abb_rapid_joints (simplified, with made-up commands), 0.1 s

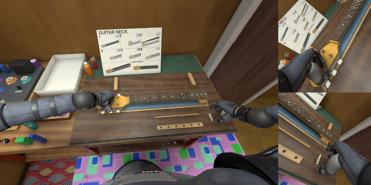R joints -21 111 -42 123 155 27 -47, 333 -456 906, 0 0 -100, 100 -9 0, 36, tips 15 11 125, 15 82 126, 6 43 74, -10 40 66, -22 39 60. L joints 66 45 -98 113 34 -49 54, 481 97 905, 0 0 -100, -84 55 0, 1, tips 19 -34 106, 18 -57 109, 7 -44 67, -10 -40 60, -21 -40 54. Torso joints 789. Base. Head -9 54. Camera 122 -11 1493, 58 -9 -81, -16 -99 0
T_ROB_R: MoveAbsJ [-21.4,110.7,-42.1,122.6,154.8,27.1,-47.1], v10, fine, tool0;
T_ROB_R: g_MoveTo 36.2;
T_ROB_R: Set_thumb [15.4,11.5,124.8];
T_ROB_R: Set_index [15.4,82.2,125.6];
T_ROB_R: Set_middle [5.8,43.3,74.2];
T_ROB_R: Set_ring [-9.9,40.2,66.3];
T_ROB_R: Set_little [-21.7,39.5,59.7];
T_ROB_L: MoveAbsJ [66.2,44.9,-97.6,113.0,33.5,-49.0,54.4], v10, fine, tool0;
T_ROB_L: g_MoveTo 1.4;
T_ROB_L: Set_thumb [19.3,-34.2,106.2];
T_ROB_L: Set_index [18.4,-57.5,108.6];
T_ROB_L: Set_middle [6.6,-43.7,67.3];
T_ROB_L: Set_ring [-9.9,-40.2,59.7];
T_ROB_L: Set_little [-21.4,-40.1,54.1];
Set_torso [789.3];
Set_base [0.0,0.0,0.0];
Set_head [-9.0,54.0];

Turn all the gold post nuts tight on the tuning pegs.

T_ROB_R: MoveAbsJ [-21.5,110.6,-42.0,122.6,154.8,27.0,-47.1], v10, fine, tool0;
T_ROB_R: g_MoveTo 36.4;
T_ROB_R: Set_thumb [15.4,11.3,124.8];
T_ROB_R: Set_index [15.2,82.2,125.8];
T_ROB_R: Set_middle [6.3,43.2,74.3];
T_ROB_R: Set_ring [-10.0,40.2,66.8];
T_ROB_R: Set_little [-21.2,39.7,59.8];
T_ROB_L: MoveAbsJ [72.6,45.2,-104.2,109.0,47.8,-36.7,34.1], v300, fine, tool0;
T_ROB_L: g_MoveTo 0.0;
T_ROB_L: Set_thumb [19.9,-56.4,91.9];
T_ROB_L: Set_index [23.3,-35.3,91.2];
T_ROB_L: Set_middle [6.6,-43.7,65.0];
T_ROB_L: Set_ring [-9.9,-41.2,57.5];
T_ROB_L: Set_little [-21.3,-41.1,52.7];
